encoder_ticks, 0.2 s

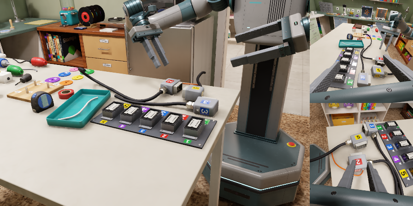R joints 35 61 -18 118 -83 82 -32, 538 -295 111, 22 61 -76, 95 -31 3, 33. L joints 66 37 -50 96 -69 57 -23, 665 30 232, 11 -93 -36, -95 -21 24, 128. Torso joints 564. Camera 1422 221 436, -76 -48 -44, -51 86 -4
2447,2746,1839,3386,1109,2985,1689,33,2797,2474,1476,3146,1268,2697,1782,128,564

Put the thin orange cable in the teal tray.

2421,2750,1829,3432,1169,3020,1602,33,2797,2474,1476,3146,1267,2696,1782,128,564
